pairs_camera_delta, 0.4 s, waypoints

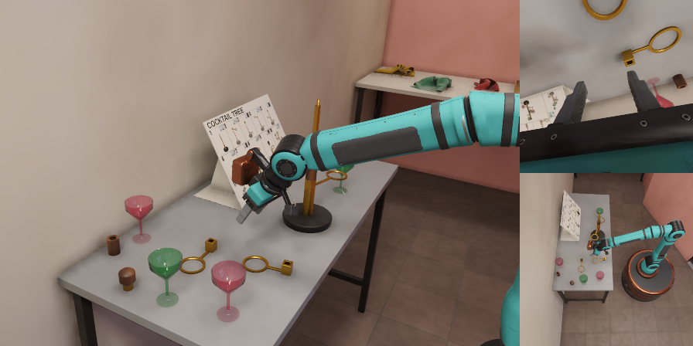R -26 104 1162, -44 62 65, -63 30 -72, 58. Camera 707, 4 -91 -42

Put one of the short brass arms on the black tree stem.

position x=-83 y=+51 z=+31 rotation rx=-2.7 ry=-7.4 rz=-8.1
